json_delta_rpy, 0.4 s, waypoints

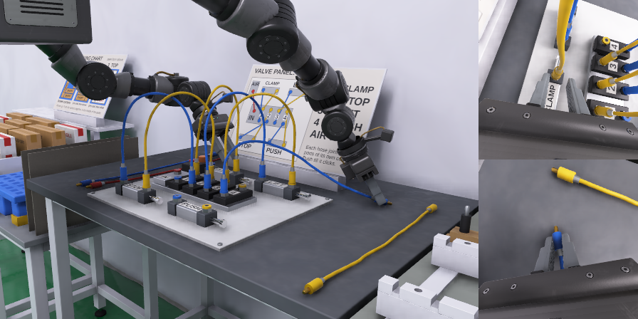R 688 -468 11, 32 -40 -86, -78 -63 0, 14. L 554 -95 73, 2 -65 -76, -100 -5 2, 30. Camera -284 -935 345, 70 67 -23, 69 -72 1

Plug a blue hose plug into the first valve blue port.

{"right": {"position": {"x": -0.4, "y": -0.1, "z": -1.0}, "rotation": {"roll": 0.1, "pitch": 0.0, "yaw": 0.0}, "grip": 0.00}, "left": {"position": {"x": -45.7, "y": 64.0, "z": -4.7}, "rotation": {"roll": 13.6, "pitch": 12.8, "yaw": 16.9}}}
